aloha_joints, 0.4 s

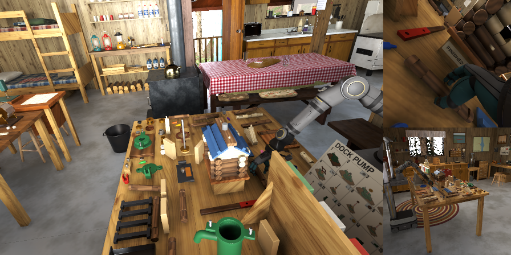R joints 36 53 15 92 55 6 -83, 556 -172 822, 0 0 -100, 100 -1 0, 41, tips 13 12 104, 18 66 106, 3 67 105. Torso joints 578. Base. Camera 938 579 1545, -8 -87 -49, -99 12 -6
[0.628, 0.921, 0.266, 1.613, 0.959, 0.100, -1.450, 0.51, 0.013, 0.012, 0.104, 0.018, 0.066, 0.106, 0.003, 0.067, 0.105, 0.578, 0.000, 0.000, 0.000]

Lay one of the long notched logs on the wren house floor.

[0.642, 0.930, 0.282, 1.612, 0.957, 0.091, -1.461, 0.52, 0.013, 0.012, 0.104, 0.018, 0.066, 0.106, 0.003, 0.067, 0.105, 0.578, 0.000, 0.000, 0.000]
